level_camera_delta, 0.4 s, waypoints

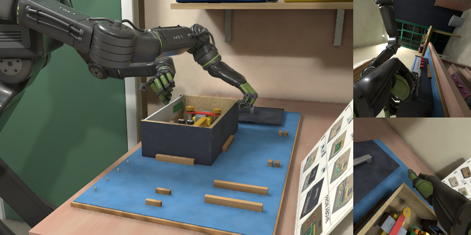R 155 297 1080, 0 100 0, 99 0 -17, 0, tips 64 95 80, 23 80 105, 5 84 111, -13 79 106, -32 68 91. L -30 304 1161, 38 62 -69, 47 52 72, 0, tips 21 -44 81, 17 -47 124, 6 -44 75, -10 -40 66, -22 -39 60. Base. Camera 390, 0 29 96, 100 1 0

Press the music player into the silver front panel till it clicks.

R501524499500500499500t500500500i500500500m500500500r501500500l500500500 L496499494515497467500t500499501i499500500m500500500r500500500l500500500
